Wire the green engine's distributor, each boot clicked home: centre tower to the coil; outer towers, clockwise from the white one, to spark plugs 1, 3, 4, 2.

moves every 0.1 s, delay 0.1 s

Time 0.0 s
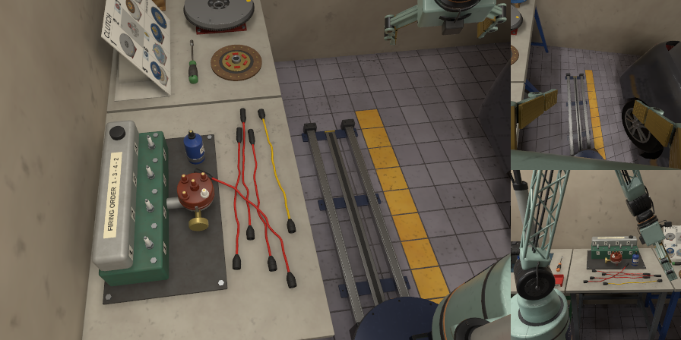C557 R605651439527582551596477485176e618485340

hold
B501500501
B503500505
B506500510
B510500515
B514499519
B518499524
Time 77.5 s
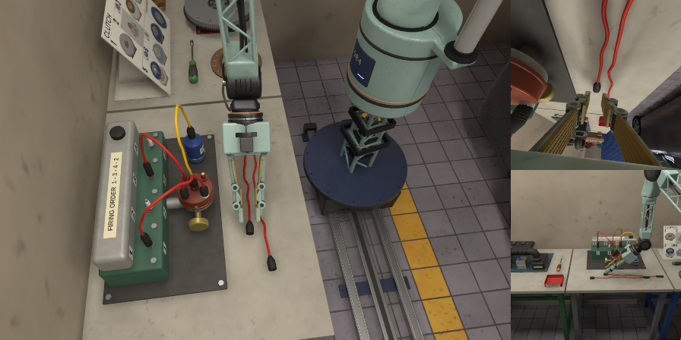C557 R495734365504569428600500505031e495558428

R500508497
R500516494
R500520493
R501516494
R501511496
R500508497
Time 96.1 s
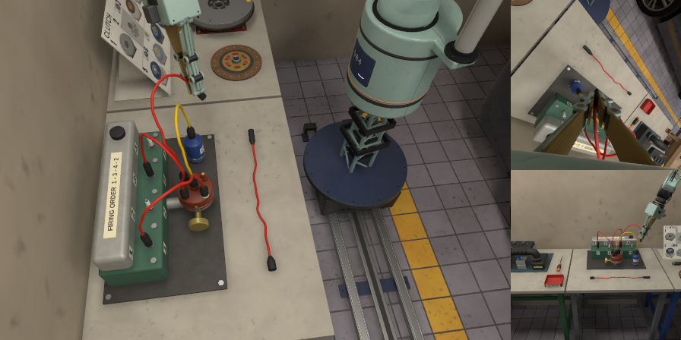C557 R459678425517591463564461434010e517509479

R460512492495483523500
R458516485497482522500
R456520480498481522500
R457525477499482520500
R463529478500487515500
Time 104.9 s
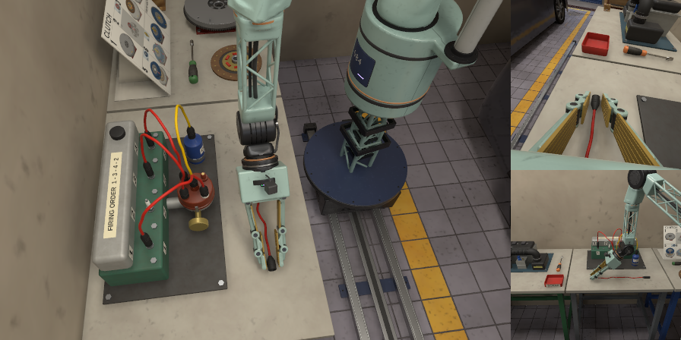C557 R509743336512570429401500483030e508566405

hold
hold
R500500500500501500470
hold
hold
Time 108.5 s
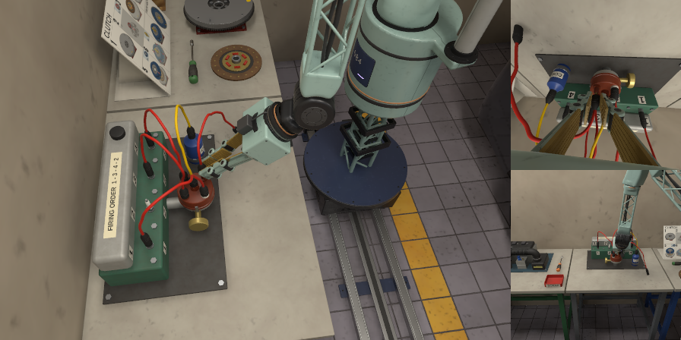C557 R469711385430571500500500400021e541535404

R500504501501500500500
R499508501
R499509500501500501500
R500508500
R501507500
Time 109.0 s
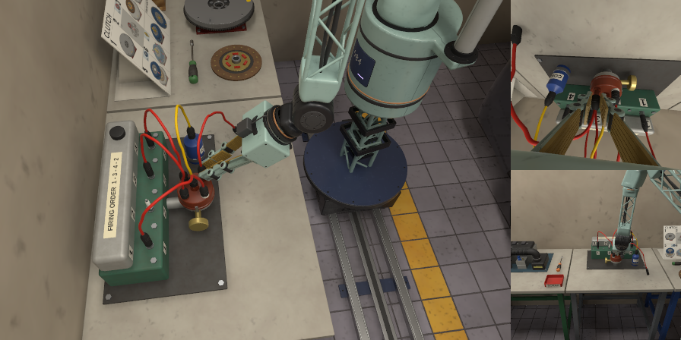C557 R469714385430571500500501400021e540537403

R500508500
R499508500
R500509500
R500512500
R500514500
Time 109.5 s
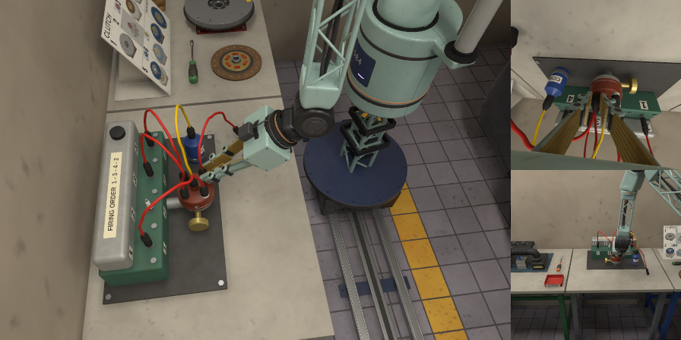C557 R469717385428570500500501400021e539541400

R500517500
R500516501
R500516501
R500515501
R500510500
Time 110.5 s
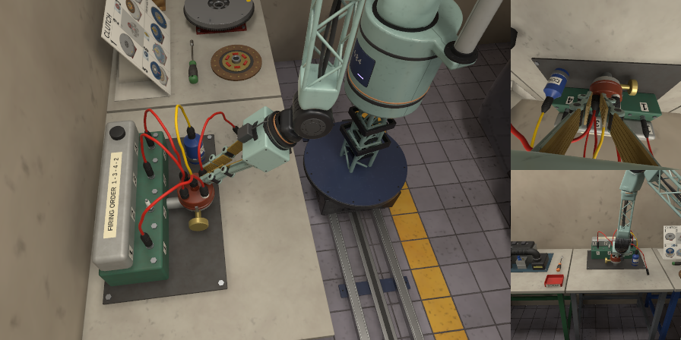C557 R469718385429571500500501400021e539541400

hold
R500500500
hold
hold
hold
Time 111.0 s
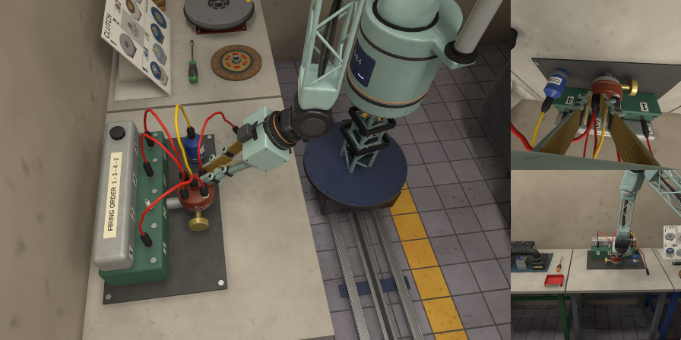C557 R469718385430571500500501400021e539541400

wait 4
R500500500500500500510
R500500500500500500509
hold
hold
hold
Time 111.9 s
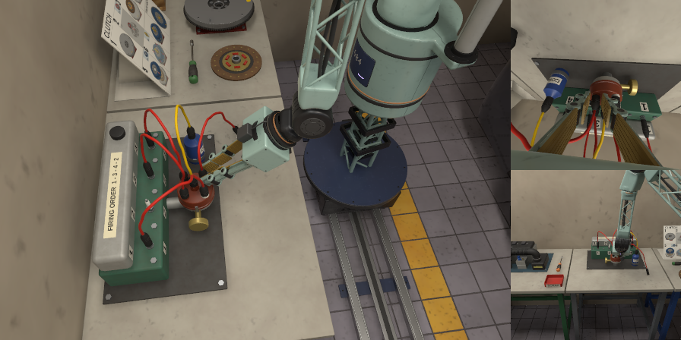C557 R469718385429571500500501400030e539541400

hold
R508489502498501498500
R515478506495502496500
R520472514491506493503
R520479522488509488500
R519486531485514483500
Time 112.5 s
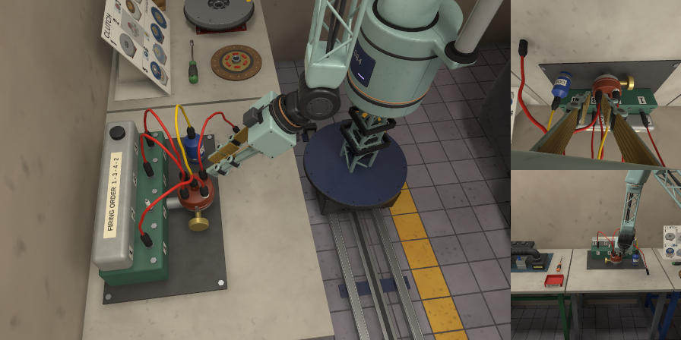C557 R475710389434575498495492400030e542532406

R519488539482518479500
R517493540482522477500
R516495540484523476500
R513496532488520479500
R509498526491516483500
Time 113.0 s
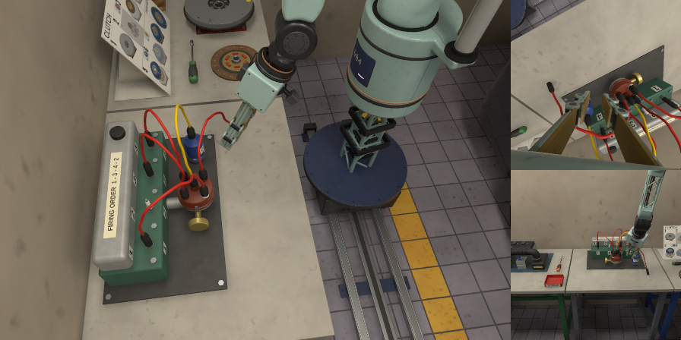C557 R484705407461592491456473414033e538514433

R508500522493514485500
R507501524494515485500
R507501531494520481500
R506502537494524478500
R502506540495525477500
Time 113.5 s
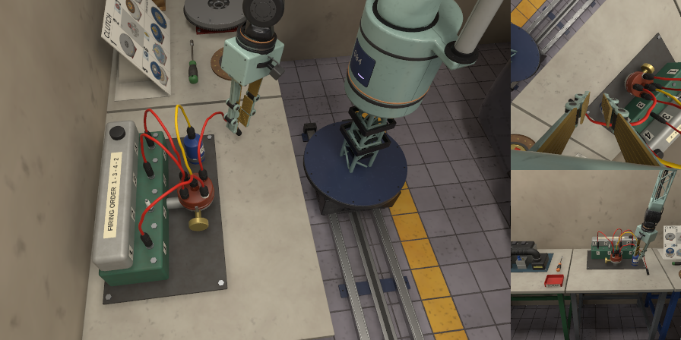C557 R488704420485598487426480436033e532509450

R499509539497525477500
R494513536499524477500
R489515535501522478500
R486520530503518481500
R486524524503515484500
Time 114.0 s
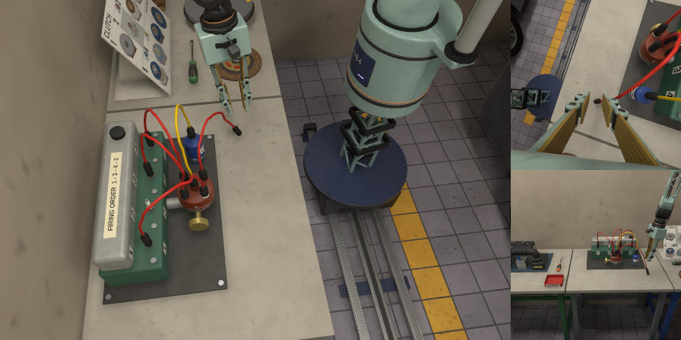C557 R485709439517597483404512473033e513516467

R487529516503510488500
R489532509503506492500
R492530502502503497500
R495526498
R498517497
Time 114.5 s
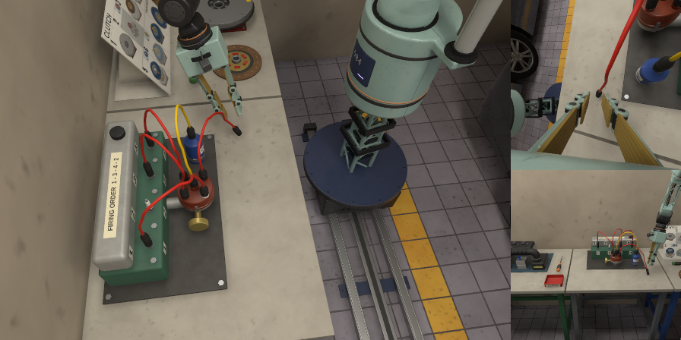C557 R479724444532594484405530487033e493533471

R499510498
R499504499
hold
hold
hold
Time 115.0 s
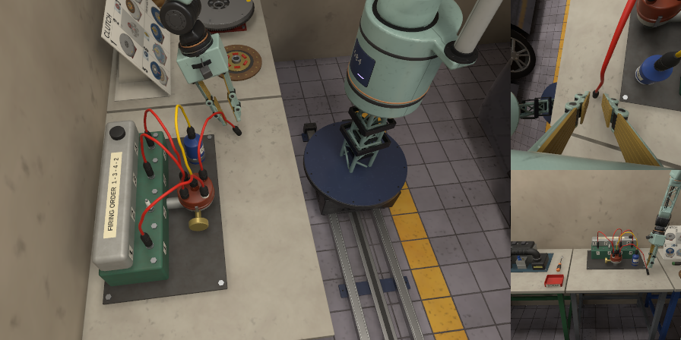C557 R479728444530594484405529487033e490537469

R503507498
R506515497501499500500
R507520496
R505517497
R504514498500501501500
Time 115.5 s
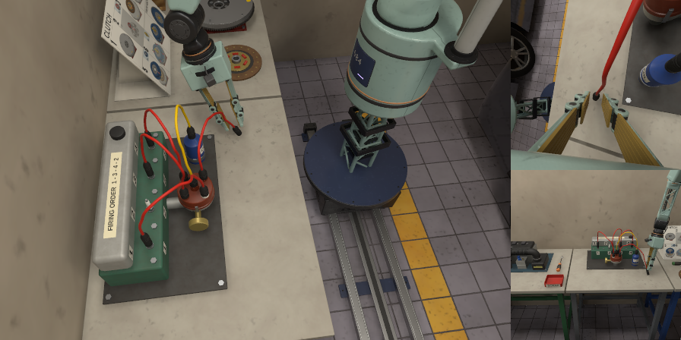C557 R481734442531594485405529487033e488541466

R504512499
R504510499
R502506499
R501503499
hold
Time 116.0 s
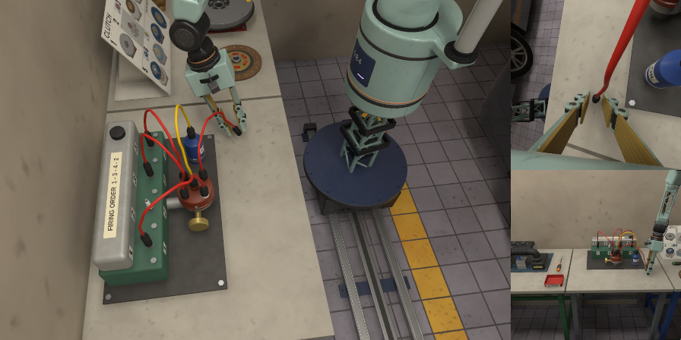C557 R483739442530594485405528487033e486545464

hold
hold
R500500500500500500467
hold
hold
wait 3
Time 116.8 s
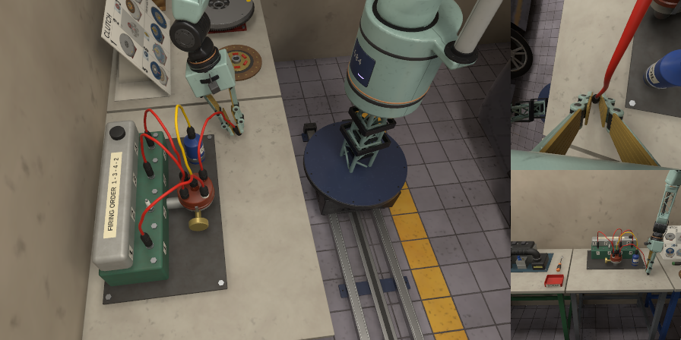C557 R483739442530594485405528487017e486545464

hold
hold
hold
hold
R492487498499497501500
R484472495498492503500
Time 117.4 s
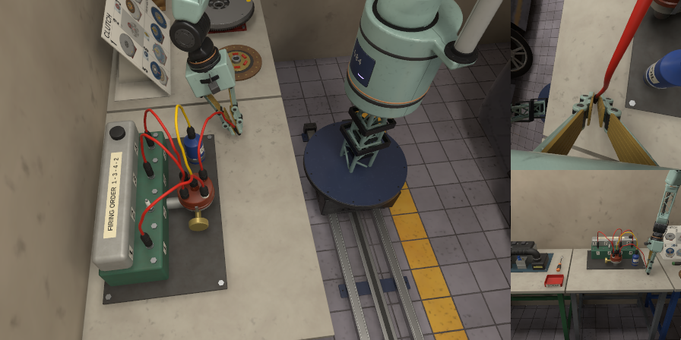C557 R483739442530594485405528487010e486545464

R476456493495483506500
R472450491493475508500
R468445489492467507500
R467444488491463505500
R467447488492460503500
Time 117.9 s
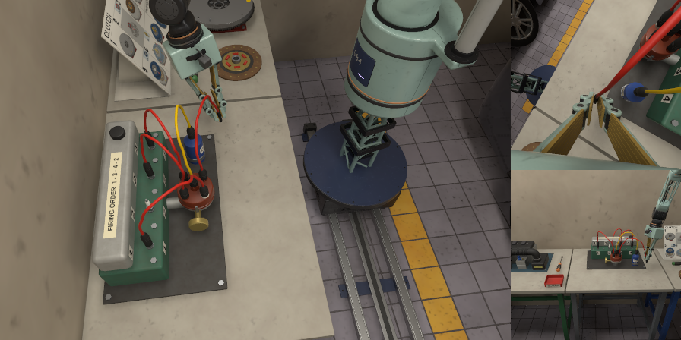C557 R471718438525596485413515454010e497530467

R469450488493458500500
R471454486494457498500
R470457485496457496500
R471459485497458494500
R471460483499458493500
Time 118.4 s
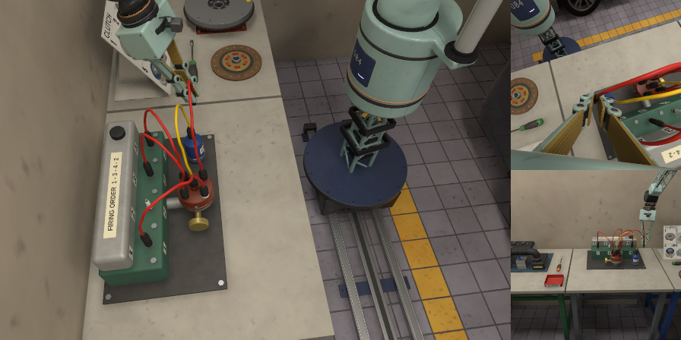C557 R453689431534594497475506403010e502526465

R470462481500457494500
R469463479500457496500
R470469477500459498500
R470474474500462500500
R472481471500464503500
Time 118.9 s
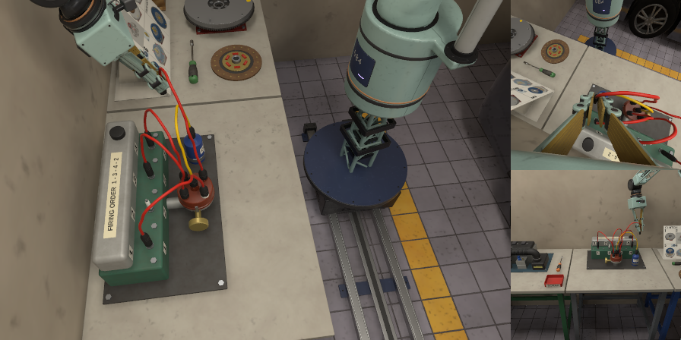C557 R439672422535592519541504409010e500534451

R473487468499465505500
R474494465498465506500
R475501461498464507500
R478507457498462507500
R482510454499461507500
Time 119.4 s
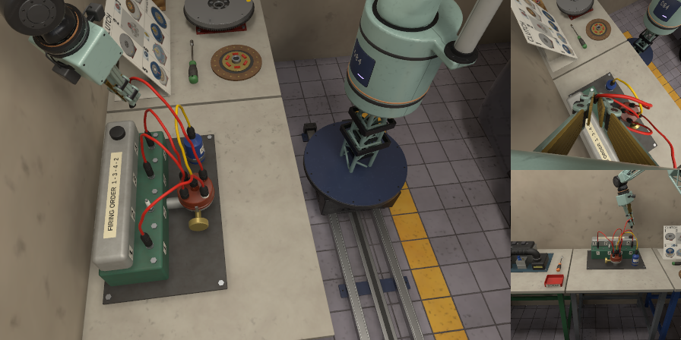C557 R424666403510594534589507456010e505538437

R488515452500460506500
R496520453501461505500
R505526453503461502500
R513531454505461499500
R520539454509463497500
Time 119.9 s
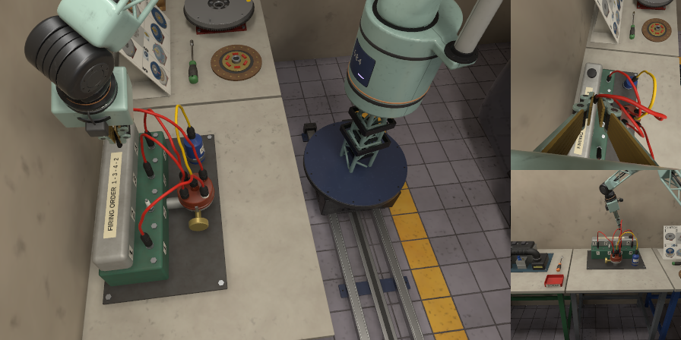C557 R421674382484593534598511516010e514541422

R525543457511466496500
R523543463509476497500
R518538473505488498500
R511530484501496498500
R505522492
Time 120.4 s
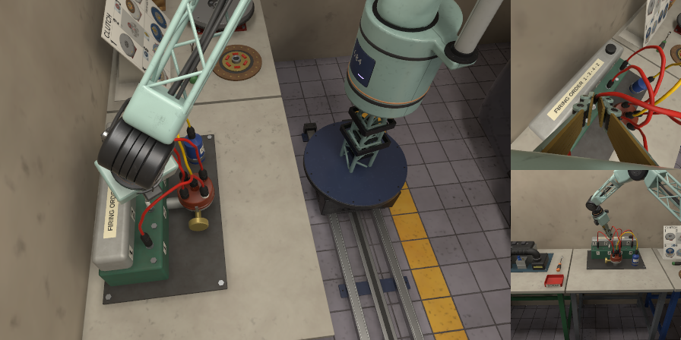C557 R432695361472588538579499561010e520553404

R502512498
hold
hold
hold
hold
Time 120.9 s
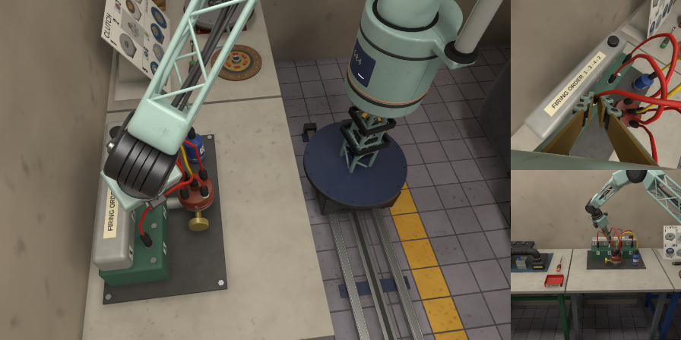C557 R433699360472589537579499561010e520556402

R500504500
R500507500499500500500
R500509500
R500508500
R500509500
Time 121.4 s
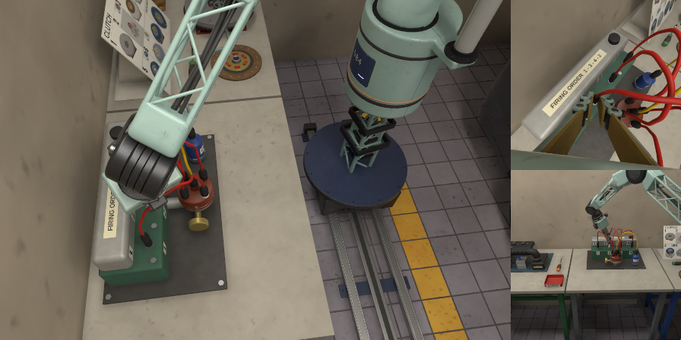C557 R433701360473589536579499561012e519557402

R500511500
R500512500
R500512500
R500512500
R500511500
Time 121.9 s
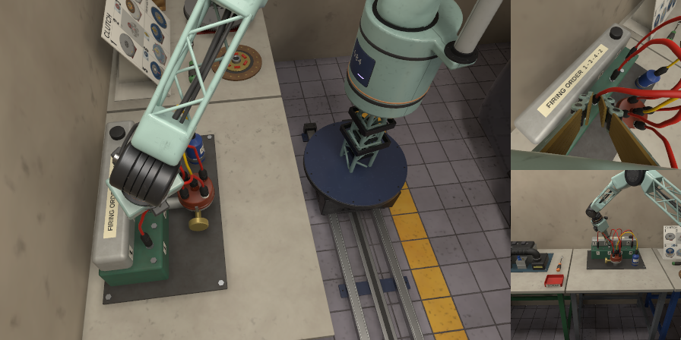C557 R433707360473589536579499561016e518560401

R500513500
R500513501
R500514501
R500518501
R500522501
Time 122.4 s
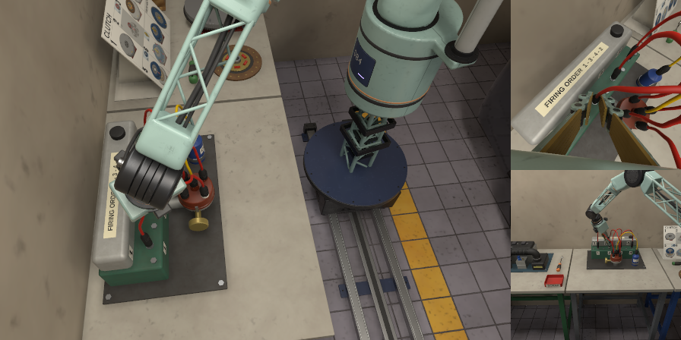C557 R433709360472589536579500561017e518562400

R499524501499500499500
R499520501
R499516501
R499511501
R499506501
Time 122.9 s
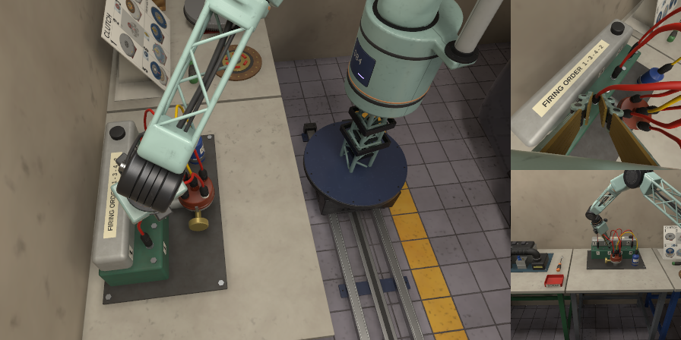C557 R433711360471589537579500561017e517563399

R499502501
R500499501
hold
R500498500
hold
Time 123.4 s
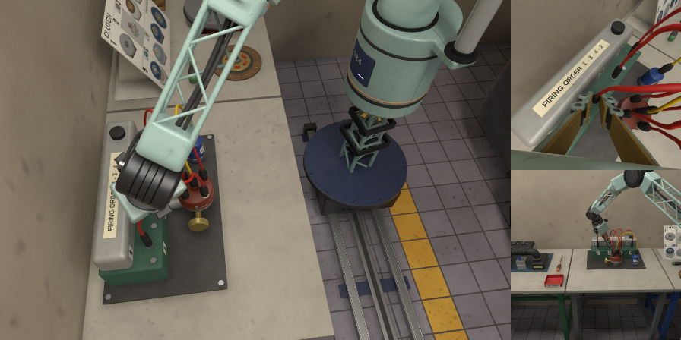C557 R433711360472589536579500561017e517562400

hold
R500500500
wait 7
R500500500500500500513
hold
hold
hold
hold
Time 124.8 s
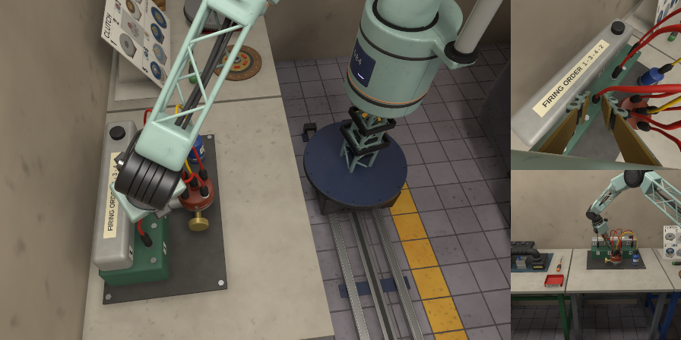C557 R433711360472589536579500561030e517562400

hold
R504486495
R508470490
R510457486500498500500
R508457486500494499500
R505460488499487498500
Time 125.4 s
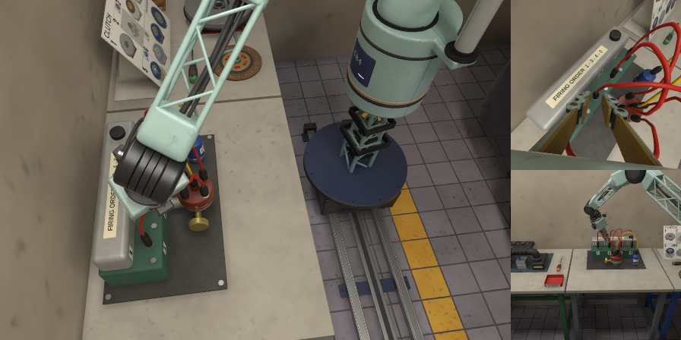C557 R436699356471589535577500563030e521556400

R503461490499481498500
R500462491499477499500
R499464492500475499500
R498465493500475499500
R496464494500475499500
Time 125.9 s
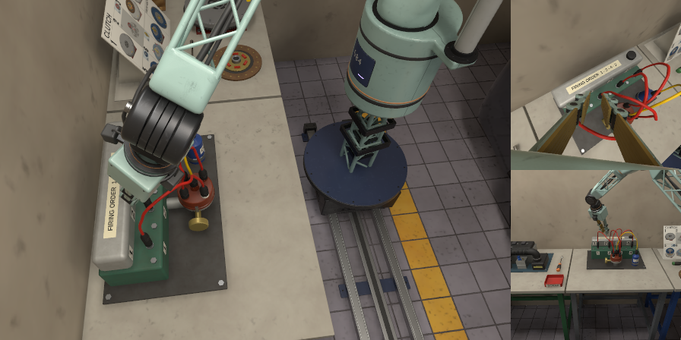C557 R437679351463590522549499587030e530540408

R495464494500476501500
R495463494500478502500
R497466494500484502500
R497471495500490501500
R498484496
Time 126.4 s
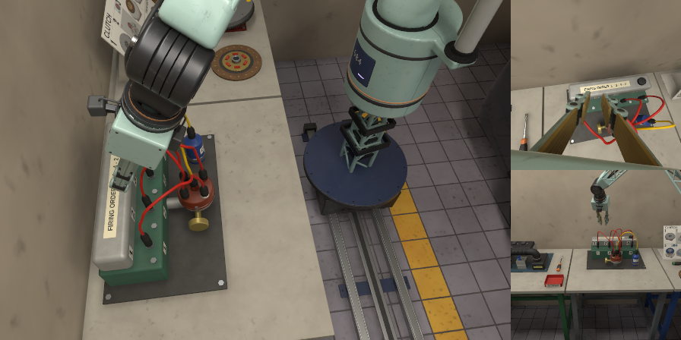C557 R435662348456589508516499599030e537525419

R498493498
hold
hold
hold
hold
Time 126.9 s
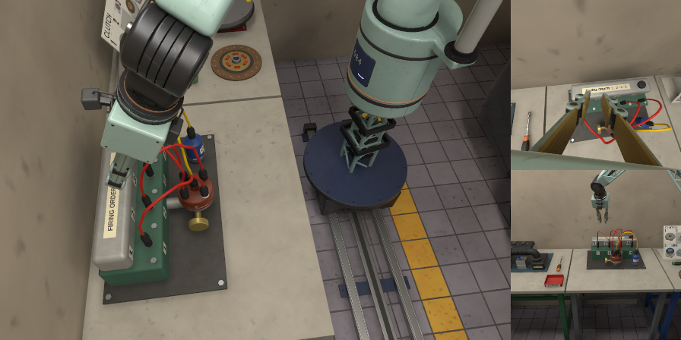C557 R434658348455589506512499599030e538523420

hold
hold
hold
hold
hold
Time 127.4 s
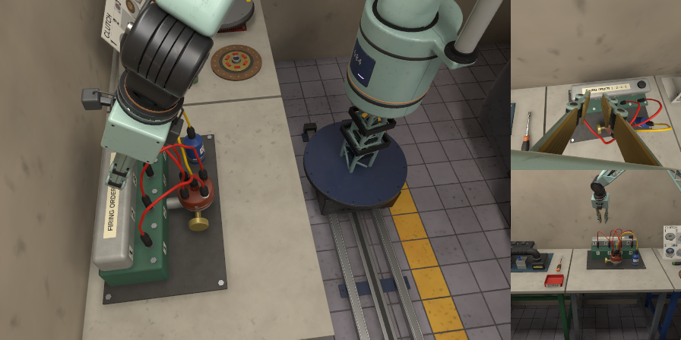C557 R434658348455589506512499599030e538523420

done
